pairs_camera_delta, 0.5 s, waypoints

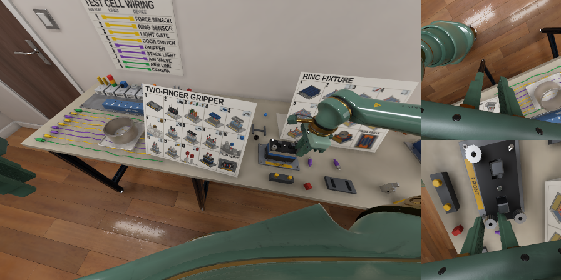R 343 39 539, 0 60 80, 17 -79 59, 23. L -348 80 261, 0 61 79, -62 -62 48, 25. Base. Camera 552, 0 -61 -80

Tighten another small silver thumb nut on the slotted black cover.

R: position x=+0 y=+0 z=+0 rotation rx=+0.0 ry=+25.2 rz=+33.0 grip=-12 | L: position x=+0 y=+0 z=+0 rotation rx=-0.5 ry=-0.3 rz=-0.3 | base forward=+0 left=+0 turn_left=-0.1
